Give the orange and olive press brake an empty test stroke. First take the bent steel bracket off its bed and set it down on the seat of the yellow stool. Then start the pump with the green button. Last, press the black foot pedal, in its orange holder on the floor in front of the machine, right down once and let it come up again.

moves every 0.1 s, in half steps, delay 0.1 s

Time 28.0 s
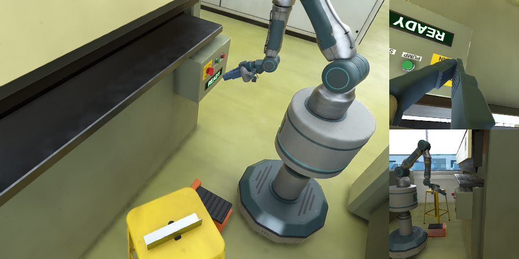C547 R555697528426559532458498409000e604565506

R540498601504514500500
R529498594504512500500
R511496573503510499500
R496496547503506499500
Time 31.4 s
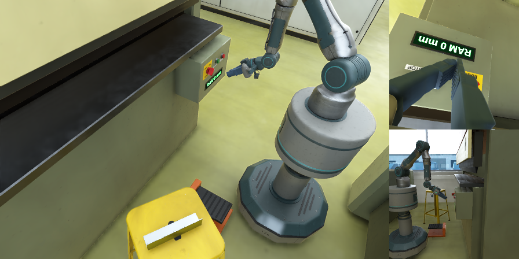C547 R563704546433564538449498414000e611568515

R496570401482488479500
R496570401484488480500
R498570402487486480500
R498568402487486480500
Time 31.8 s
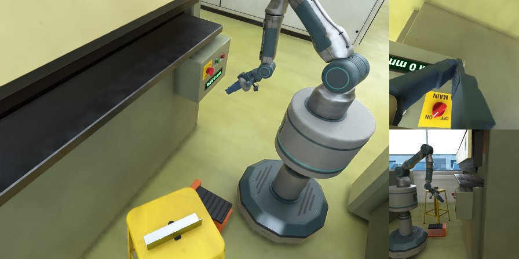C547 R562721523441577523456493410000e599575512

R498568402487484480500
R498568402489484479500
R497570404491482480500
R497568404491480480500
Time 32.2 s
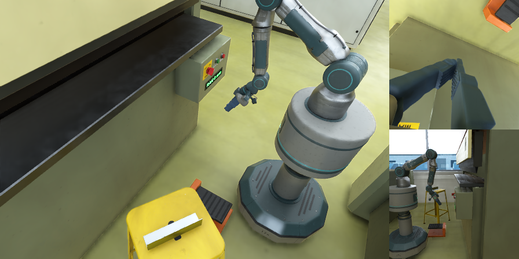C547 R561736503451587511465492407000e585585506

R497568404493480481500
R499568405495478482500
R497568404496478483500
R499566405498476485500
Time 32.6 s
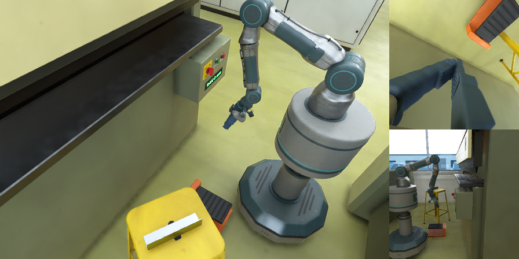C547 R560751483462593500478491403000e570596493

R499566405500476486500
R498568406501476487500
R496568408501476487500
R496568408502476489500
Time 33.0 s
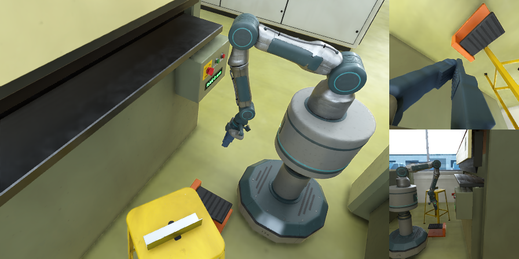C547 R559764466472596495492493401000e558609474

R497568411503476492500
R497572411503476492500
R495574414504476493500
R496576417503478495500
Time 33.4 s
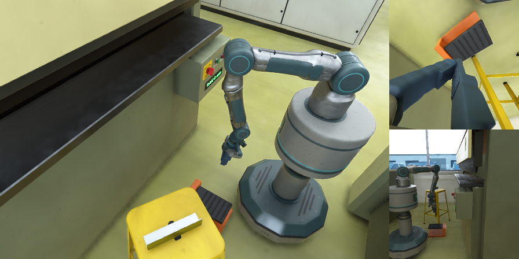C547 R558781444481598493511496401000e553623452

R497578422504482498500
R497582425503484499500
R497588430503484499500
R496592436503486499500
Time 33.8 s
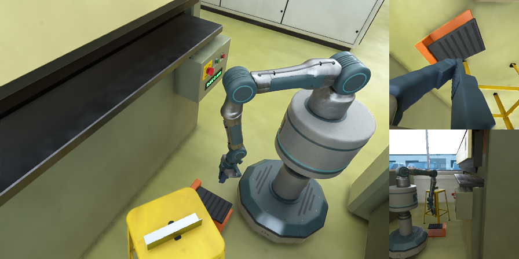C547 R557796430484598494523498403000e554639431

R495590447502492501500
R498584458501494503500
R499566471
R501546484
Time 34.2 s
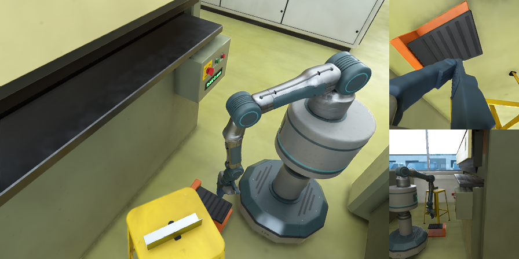C547 R556818417484599495530500405000e559657419

R499522494
hold
R500498500
hold
hold
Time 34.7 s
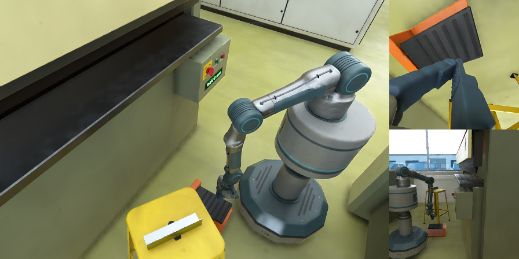C547 R556822416484599495530500405000e562664418

hold
R501496503
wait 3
R502502501
R502516501e499520502
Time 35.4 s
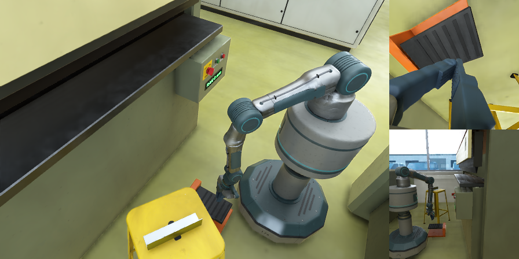C547 R556822416484599495530500405000e562664418

R500534500e499536502
R500546500e500550500
R500548500e502550501
R502546501e502550501
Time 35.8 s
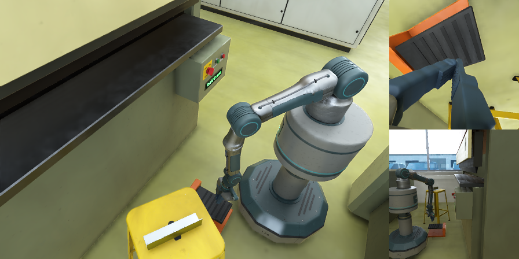C547 R556829416484599495530500405000e562670418

R500534500e498538499
R500516500
hold
hold
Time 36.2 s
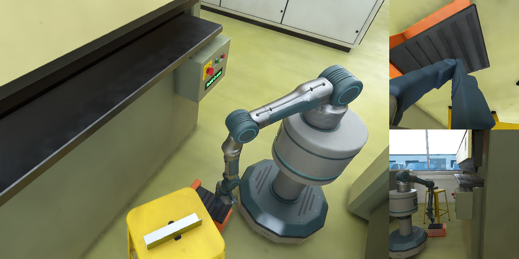C547 R556837416484599495530500405000e562678418

hold
hold
R500524500
R500546500
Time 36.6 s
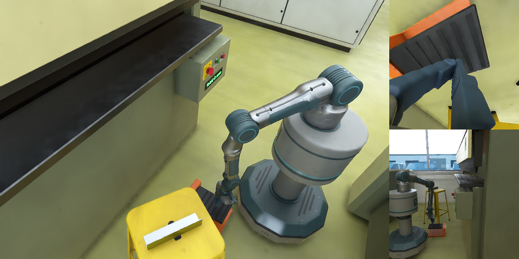C547 R556837416484599495530500405000e562678418

R502552501
R500540500
R500534500
R499536502
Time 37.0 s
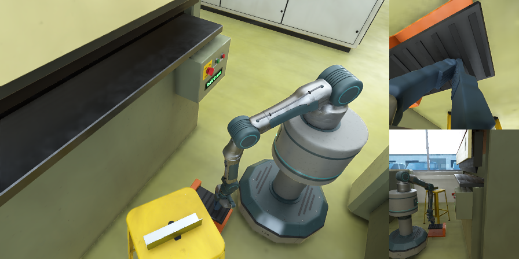C547 R556846416484599495530500405000e565687419

R499542502
R499544502
R499538502
R499534502
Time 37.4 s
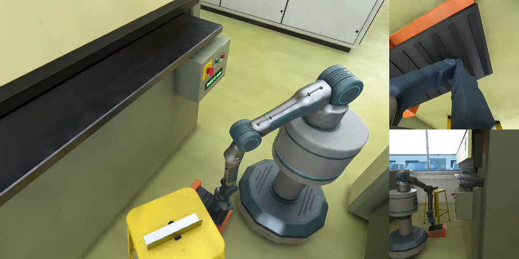C547 R556853417484599495530500405000e568694421

R500530500
R500528500
hold
R500526500
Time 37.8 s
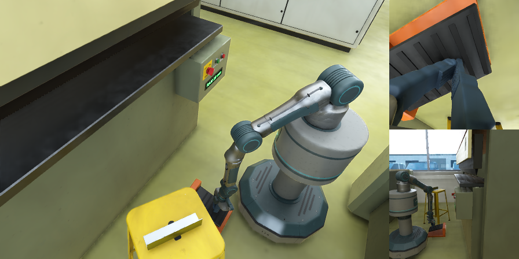C547 R555855417484599495530500405000e570696421

hold
hold
hold
R501528498
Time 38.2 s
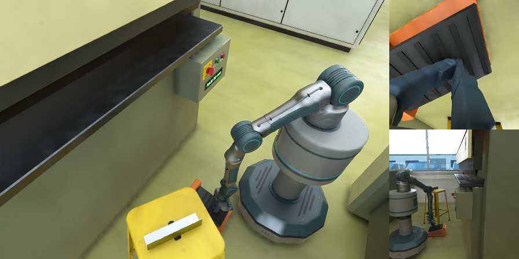C547 R555855417484599495530500405000e570696421

R501530498
R501532498
hold
R500534500
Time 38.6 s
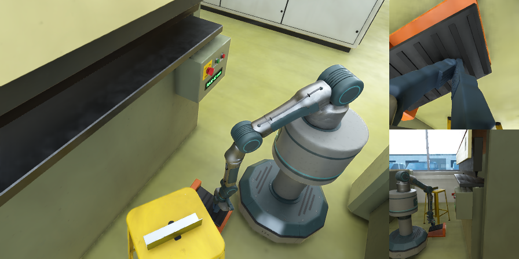C547 R555855417484599495530500405000e570696421

hold
R500500500500500500510
R500500500500500500505
hold
